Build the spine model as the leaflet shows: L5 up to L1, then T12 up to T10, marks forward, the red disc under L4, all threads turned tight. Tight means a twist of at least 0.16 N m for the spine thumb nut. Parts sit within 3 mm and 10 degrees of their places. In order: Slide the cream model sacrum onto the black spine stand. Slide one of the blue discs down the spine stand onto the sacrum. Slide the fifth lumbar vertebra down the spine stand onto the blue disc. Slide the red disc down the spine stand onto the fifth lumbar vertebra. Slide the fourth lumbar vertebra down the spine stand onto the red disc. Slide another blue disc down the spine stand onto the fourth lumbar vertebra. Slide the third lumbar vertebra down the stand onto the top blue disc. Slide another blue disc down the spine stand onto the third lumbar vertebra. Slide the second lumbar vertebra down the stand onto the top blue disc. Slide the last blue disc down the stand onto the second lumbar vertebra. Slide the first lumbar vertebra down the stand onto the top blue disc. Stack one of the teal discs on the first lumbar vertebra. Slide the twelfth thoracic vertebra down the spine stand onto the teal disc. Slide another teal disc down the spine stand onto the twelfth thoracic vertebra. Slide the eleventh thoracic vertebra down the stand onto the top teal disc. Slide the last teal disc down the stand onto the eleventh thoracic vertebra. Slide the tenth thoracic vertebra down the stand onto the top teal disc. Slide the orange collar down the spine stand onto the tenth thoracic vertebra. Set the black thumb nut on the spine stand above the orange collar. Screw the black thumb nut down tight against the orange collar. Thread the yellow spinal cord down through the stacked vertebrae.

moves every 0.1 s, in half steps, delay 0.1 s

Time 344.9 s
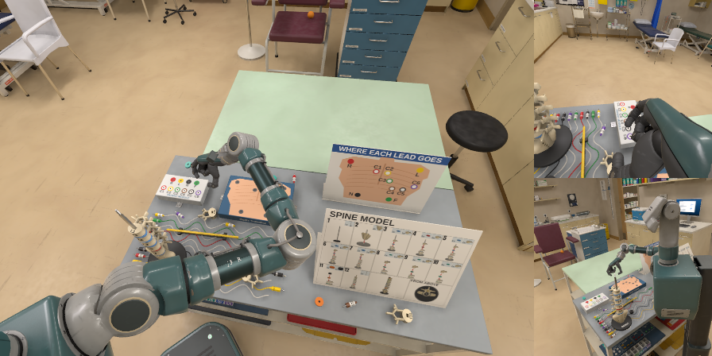C554 R438687379466586462424500566025t516520609i516575612m506544572r490540564l479540558e504652308

R573552566501544498500t500496498i500504497m500500502r500500501l500500501e499512493
R544552567501544498500t500500499i500501500m500501500e496504505
R514552568501546498500t501507497i501494497m500500498r500500498l500500499e494500515
R476552570503546499500t500501500i500498499m500500499r500499500l501500500e492488531
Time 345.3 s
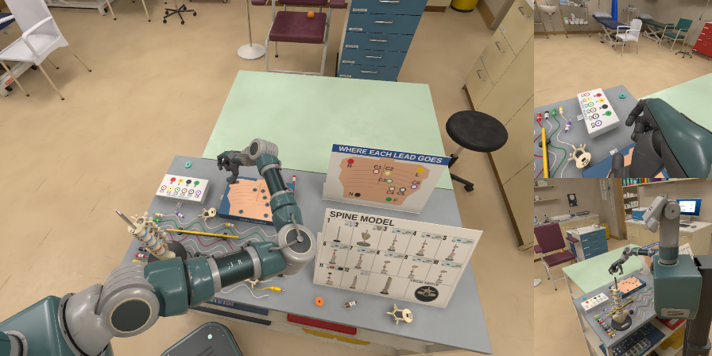C554 R450698394457586473448500586028t516517608i516577609m506544574r490540566l479539559e504654306

R447550572503544499500t500497499i500503499m500500501r500500501l500500501e489468549
R433544564503540499500e483468558
R430538556502536501500e475492552
R430536550502534501500t500499500e465530544
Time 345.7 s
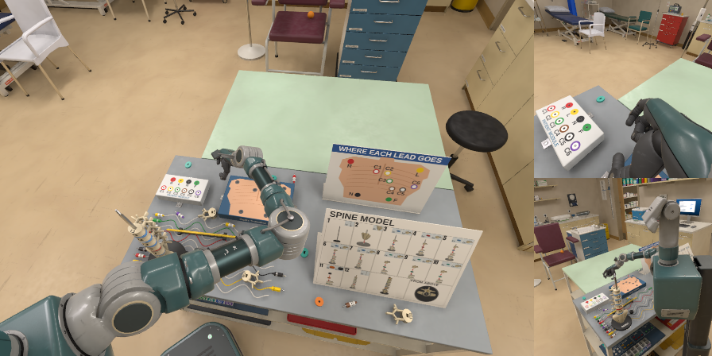C554 R440708408452586487475501597029t516517607i516578607m506544574r490540566l478539560e502649315

R428536551502534501500e451568536
R424538554502536501500e437590533
R416542559500538500500e417600535
R409548565501542498500
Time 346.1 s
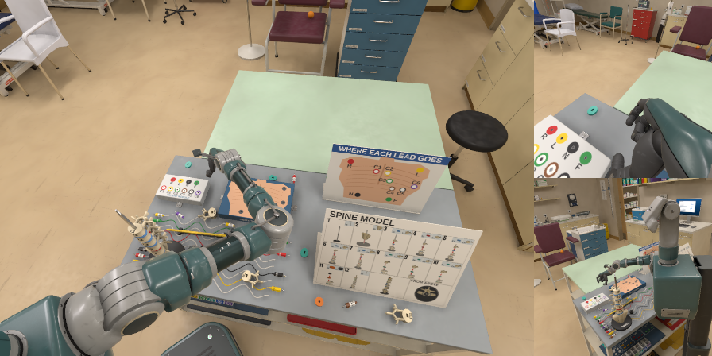C554 R426717419449586499499501600030t516516607i516578607m506544574r490540566l478539560e493660322

R406550568501544498500
R407548566503544499500
R419542556503538499500
R432534546501532498500
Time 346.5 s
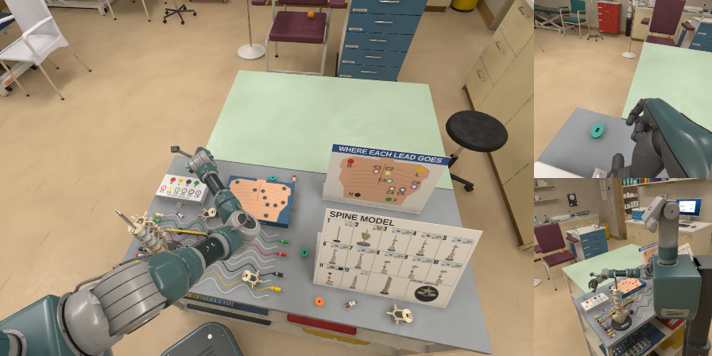C554 R407727433451586514528501596030t516516607i516578607m506544574r490540566l478539560e469680330

R452524533501524498500
R467514523502516501500
R485506511502510501500
R492500503
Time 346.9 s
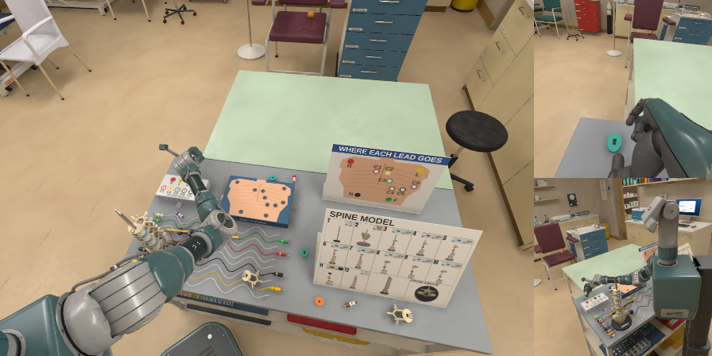C554 R398732440454586521542501591030t516516607i516578607m506544574r490540566l478539560e451686334

hold
R499498497501500498500
hold
hold
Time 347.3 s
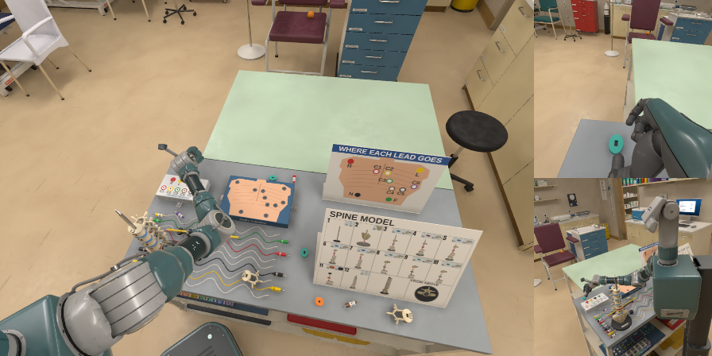C554 R398732441455587521543500590030t516516607i516578607m506544574r490540566l478539560e449686334

R498504499500494500500
R497512503500486500500
R494524509500480500500
R491534511500474500500
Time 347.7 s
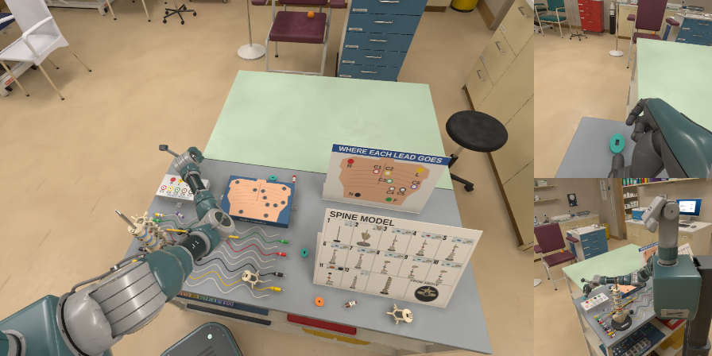C554 R397734441454587518537500593030t516516607i516578607m506544574r490540566l478539560e449685335

R489538511502476501500
R491536505502484501500
R494528500
R496518499501498498500
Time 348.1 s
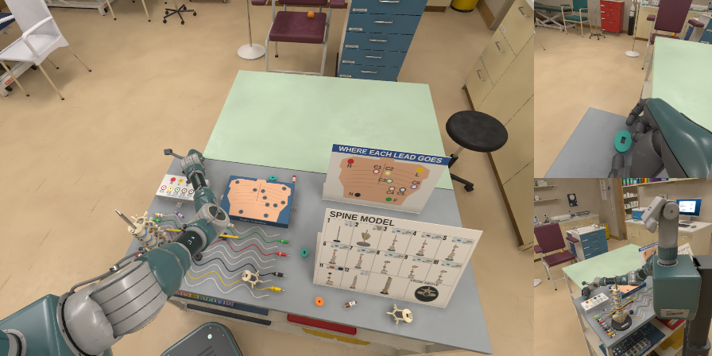C554 R396742444451586512524500597030t516516607i516578607m506544574r490540566l478539560e445683338

hold
R500508496
R500508496500500500500
Rt498500500
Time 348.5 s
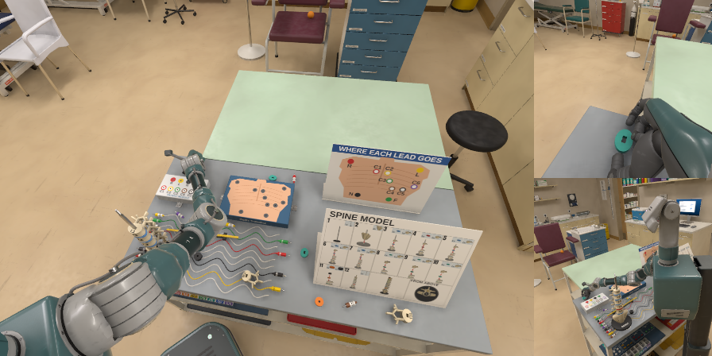C554 R395743444451587512523500597030t517516607i516578607m506544574r490540566l478539560e444683339

hold
Rt498501500i499499501
Rt499505500i500495501
hold
Rt500505500i501495501
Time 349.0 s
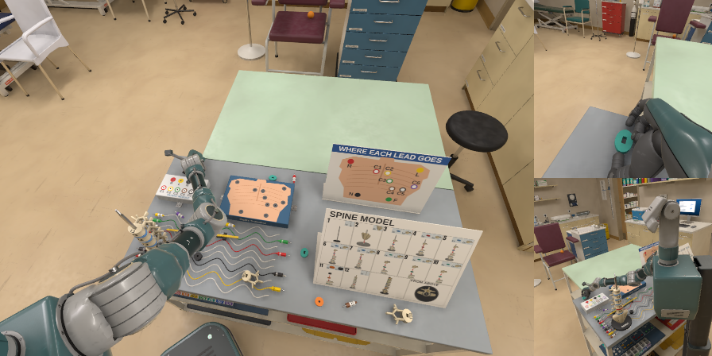C554 R395743444451586512523499597026t517518607i516575607m506544574r490540566l478539560e443683339

Ri501495500
Rt500502500i500495500
Ri500495500
Rt499499500i500499500
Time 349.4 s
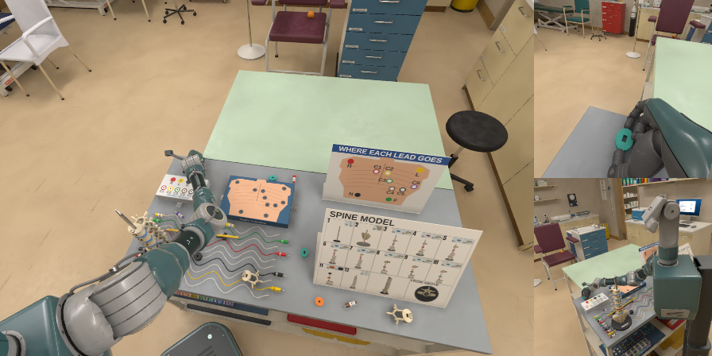C554 R395743444451586512523499597020t518522606i517570607m506544574r490540566l478539560e444683339

Rt499503499i500497499m500500498r500500498l501500498
Rt499506499i501494498m500500497r500500497
Rt499506499m500500497r500500497l501500497
R500500494t499507499i501492498m500500497r500500497
R500492496m500500497r500500497l501500498
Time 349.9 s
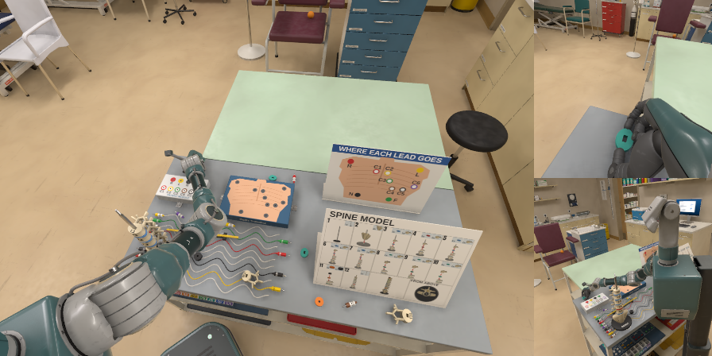C554 R395743444451586512523499597019t518523606i517569607m506544571r490540563l479539557e444683339

R500476494t499507498m500500497r500500497l500500498
R501456492t500505498i501493498m500500497r500500497l500500498
R509438482t500503499i501496499m500500497l500500498
R518428471t500502499m500500497r500501498l500501498e561490488
